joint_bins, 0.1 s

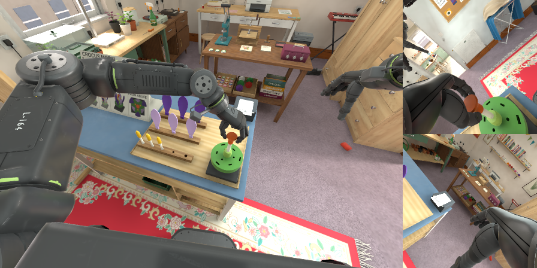R joints -9 122 17 120 -86 50 -134, 476 -310 331, 0 0 -100, 100 0 0, 81, tips 13 -10 103, 18 89 104, 3 90 105, -11 90 102, -24 88 86. L joints 99 27 -101 104 120 -46 -36, 419 -56 213, -3 -6 -100, 20 98 -7, 29, tips 13 -18 104, 20 -59 105, 6 -60 105, -8 -35 52, -18 -33 47. Torso joints 736. Base. Head 7 52. Camera 128 8 589, 61 8 -79, 12 -99 0

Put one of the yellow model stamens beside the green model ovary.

128 128 128 128 128 128 128 255 128 128 128 128 128 128 128 128 128 128 128 128 128 128 128 128 128 128 128 128 128 128 144 128 128 128 128 128 128 128 128 128 128 128 128 128 128 128 128 128 128 128 128 128
